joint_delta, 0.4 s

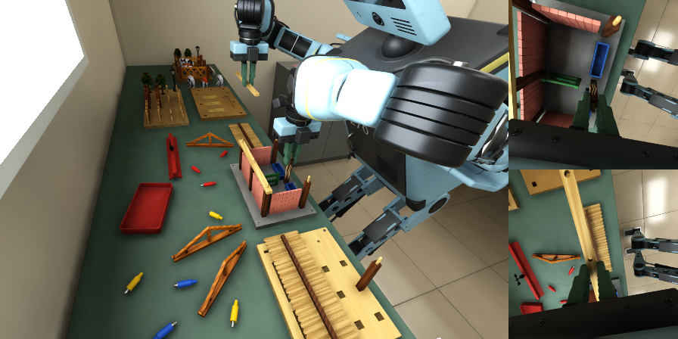R joints 138 64 -80 121 110 -107 -29, 405 -297 1016, 0 0 -100, -100 0 0, 13. L joints 142 14 -102 117 -75 76 9, 370 5 901, 0 0 -100, -100 0 0, 11. Torso joints 338. Base. Camera 664 473 1281, -29 -73 -62, -94 32 7

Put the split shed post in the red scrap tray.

R498500499501499501500496 L522504514492530513486498 T501 B500500500
